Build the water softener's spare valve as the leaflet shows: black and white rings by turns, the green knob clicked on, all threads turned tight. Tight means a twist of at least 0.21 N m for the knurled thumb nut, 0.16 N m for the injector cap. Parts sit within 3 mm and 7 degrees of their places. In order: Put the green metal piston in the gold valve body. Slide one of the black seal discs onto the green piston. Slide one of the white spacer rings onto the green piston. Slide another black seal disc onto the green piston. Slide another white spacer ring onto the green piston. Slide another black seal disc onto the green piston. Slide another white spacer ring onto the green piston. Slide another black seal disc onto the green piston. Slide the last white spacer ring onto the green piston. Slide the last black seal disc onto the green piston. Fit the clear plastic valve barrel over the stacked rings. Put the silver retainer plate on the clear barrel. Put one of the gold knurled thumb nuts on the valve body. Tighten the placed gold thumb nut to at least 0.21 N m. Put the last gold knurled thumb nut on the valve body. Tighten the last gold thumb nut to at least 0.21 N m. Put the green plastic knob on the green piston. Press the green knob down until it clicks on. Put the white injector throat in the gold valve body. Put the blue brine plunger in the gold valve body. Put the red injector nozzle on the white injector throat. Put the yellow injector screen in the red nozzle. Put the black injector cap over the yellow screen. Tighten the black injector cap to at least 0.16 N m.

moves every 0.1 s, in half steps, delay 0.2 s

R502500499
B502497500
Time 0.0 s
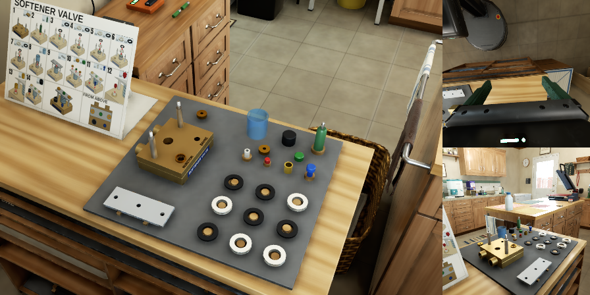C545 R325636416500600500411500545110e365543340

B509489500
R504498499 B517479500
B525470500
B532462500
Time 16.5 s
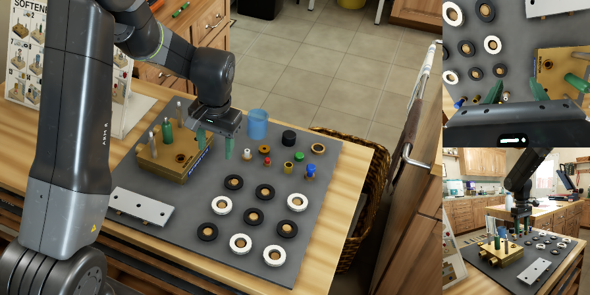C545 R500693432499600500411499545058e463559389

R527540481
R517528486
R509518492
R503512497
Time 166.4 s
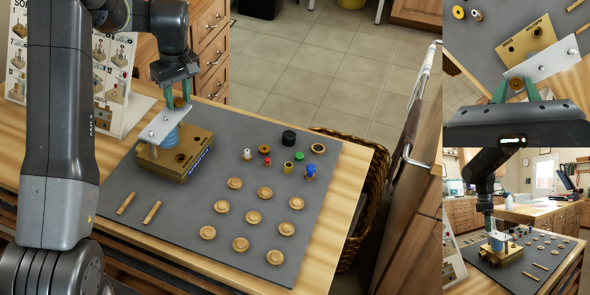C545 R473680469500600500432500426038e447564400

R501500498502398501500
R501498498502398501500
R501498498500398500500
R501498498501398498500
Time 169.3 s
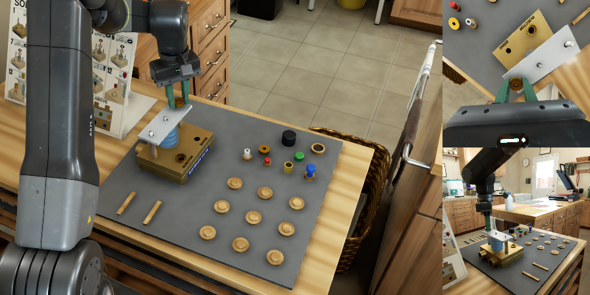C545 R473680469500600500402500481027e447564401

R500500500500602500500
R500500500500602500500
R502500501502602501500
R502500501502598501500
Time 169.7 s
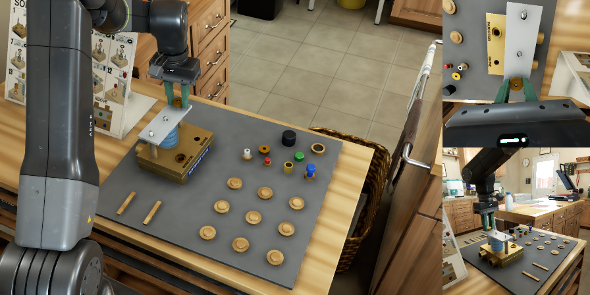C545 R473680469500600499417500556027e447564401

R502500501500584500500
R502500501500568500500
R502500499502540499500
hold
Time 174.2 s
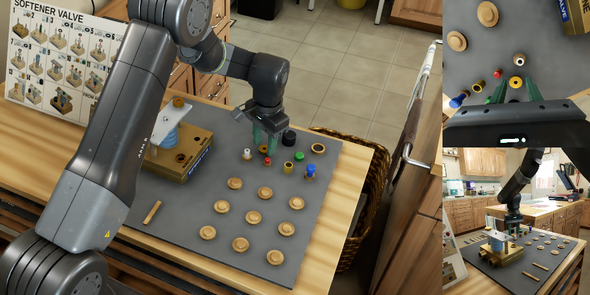C545 R527707455500600500438500578041e481583407

R499506498
hold
hold
R500498500
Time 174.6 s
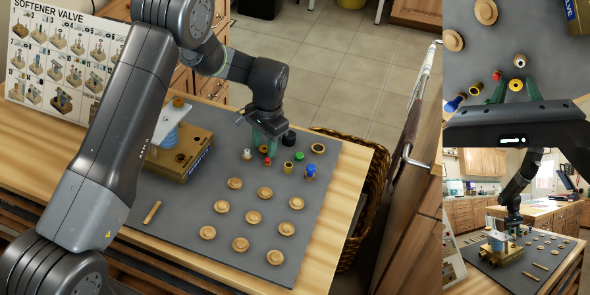C545 R527709455500600500437500578041e481584408

hold
R499498498500500500479
R499498498
hold
hold
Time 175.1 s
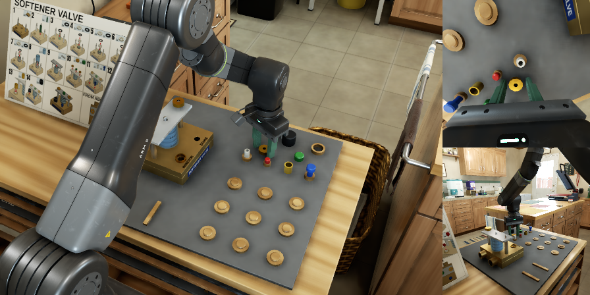C545 R527709455500600500437500578041e481584408

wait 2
R498496499
R498480499500500500490
R496462499
R487450496
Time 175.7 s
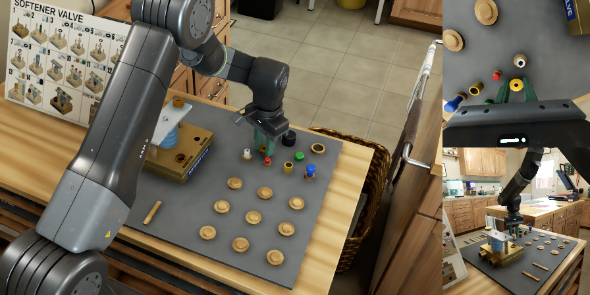C545 R527707455500600500437500578027e481583408

R471446493
R446446486
R424446483
R414446480
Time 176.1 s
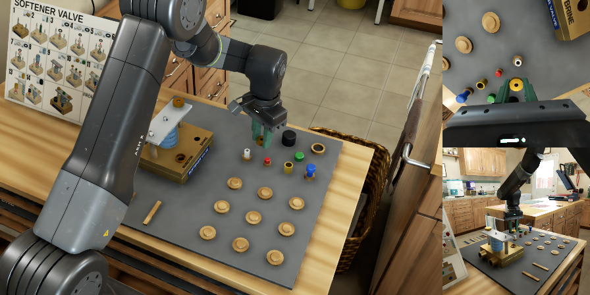C545 R522698454500600500437500578027e475574403

R412450480
R410454479
R408458481
R408460481
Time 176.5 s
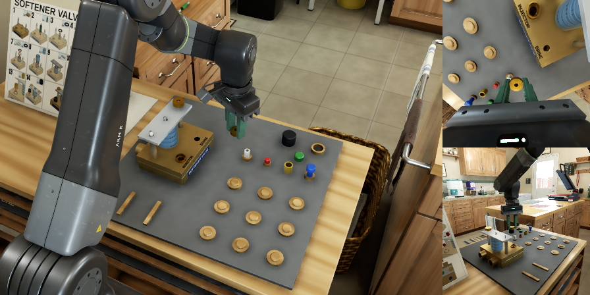C545 R503686451500600500437500578027e462563395

R408462479
R406464478
R408468479
R412474480
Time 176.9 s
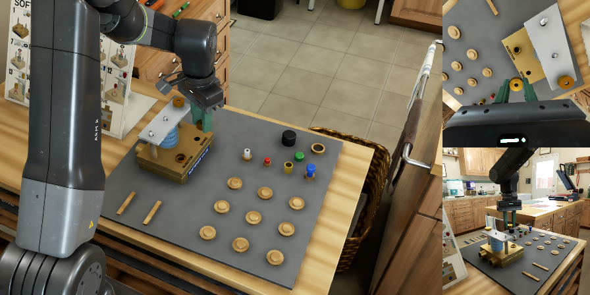C545 R483678447500600500437500578027e450554386

R420480480
R438488483
R455496489
R471502493
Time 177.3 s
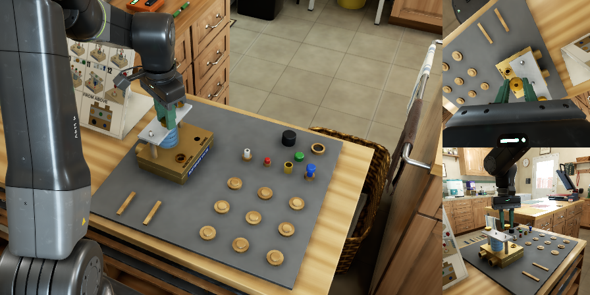C545 R464673443500600500437500578027e442550379

R483506495
R492506498
R499504498
R501502498
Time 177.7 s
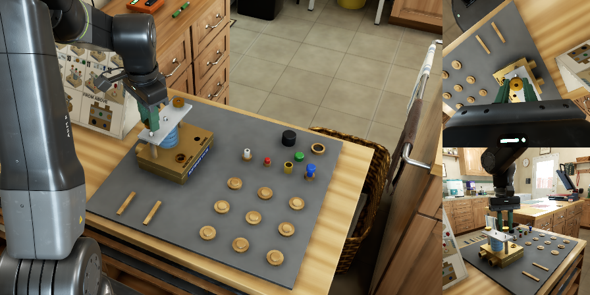C545 R458674442500600500437500578027e440550379

hold
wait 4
R501500496
hold
hold
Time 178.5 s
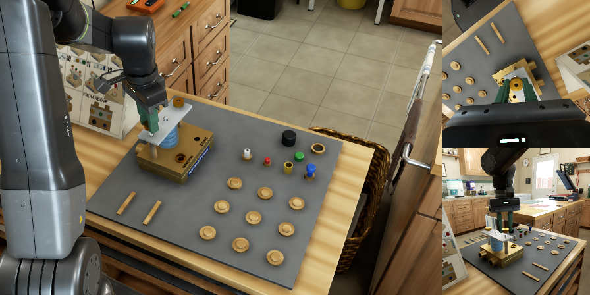C545 R458675442500600500437500578027e440550379

hold
R499506498
R499514496
R499516496
R499512498
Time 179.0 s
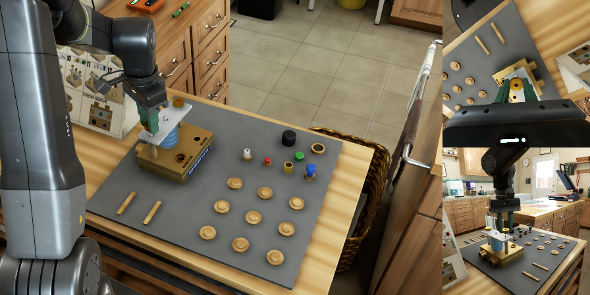C545 R458676441500600500437500578027e440551380

R501508498
R501504498
hold
hold
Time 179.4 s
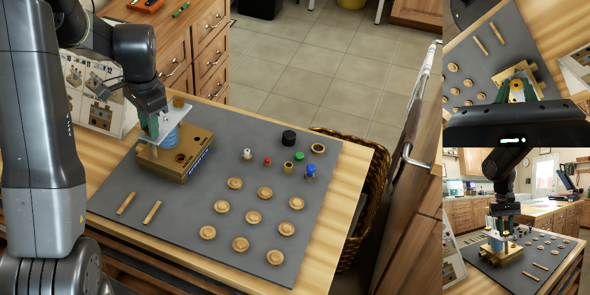C545 R458678441500600500437500578027e440552382

R501498498500500500511
hold
hold
hold
R501498498500494500500
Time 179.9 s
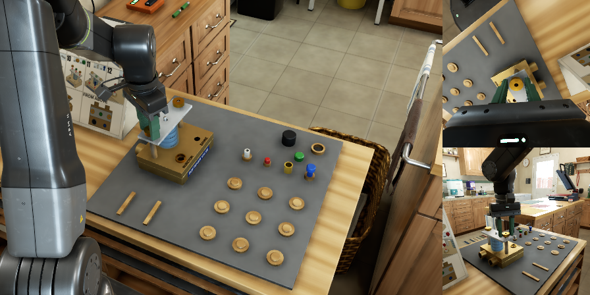C545 R458679441500600500437500578038e440552382

R500500500500458500500
R500500500500418500500
R501498498500400500500
R502498499500398500500
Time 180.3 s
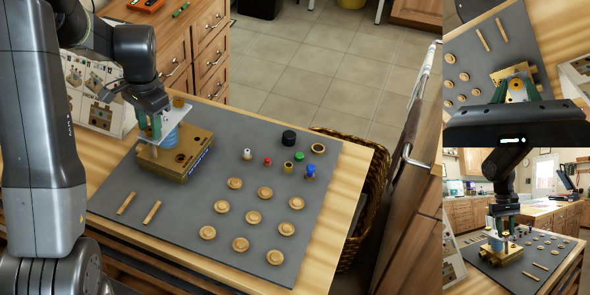C545 R458679442500600500416500554038e440552382

R502498499502398501500
R501500498502398501500
R499498498500398500500
R499498498500396500500
